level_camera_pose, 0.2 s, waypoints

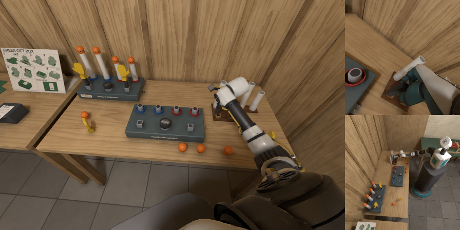R 266 570 597, 0 100 3, 11 -3 99, 5, tips 15 32 124, 16 61 125, 6 44 67, -10 40 59, -21 40 53. Base. Head -25 48. Camera 721, 0 75 66, 100 0 0
R567643399500600503511497599005t500500500i500500500m500500500r500500500l500500500 B500500500 E500500

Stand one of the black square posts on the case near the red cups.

R554637390500600503511497599000t503527489i504474488m500500497r500501499l500501499
